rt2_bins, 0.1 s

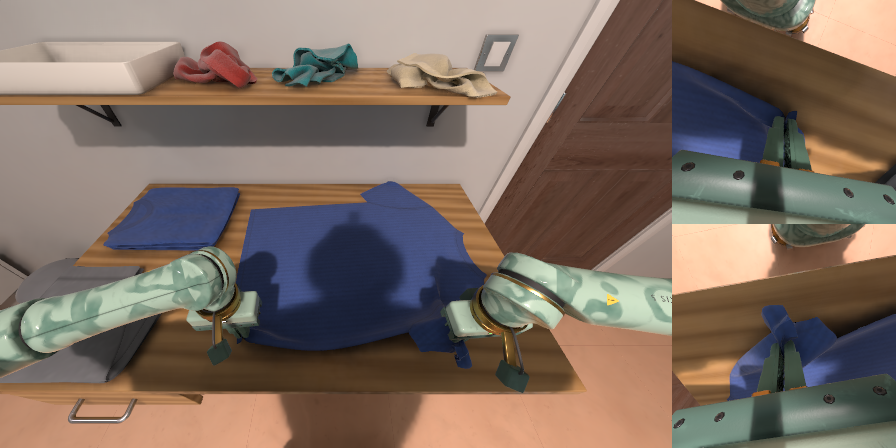R 343 -234 859, 11 1 -99, -7 100 0, 4. L 367 196 816, 2 0 -100, -9 100 0, 4. Base. Head 0 45. Camera 165 0 1331, 71 0 -70, 0 -100 0

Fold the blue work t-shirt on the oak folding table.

0 138 129 135 128 128 127 253 133 128 132 128 131 128 248 128 128 128 128 128
